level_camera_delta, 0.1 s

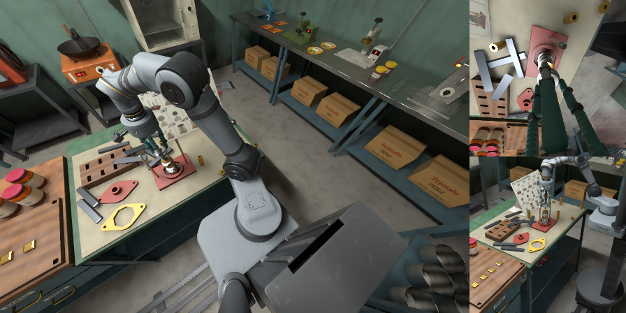R -322 549 396, 0 100 -1, 100 0 1, 50. Base. Camera 746, 0 83 55, 100 0 0

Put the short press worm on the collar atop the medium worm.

R501502500501500500491 B500500500
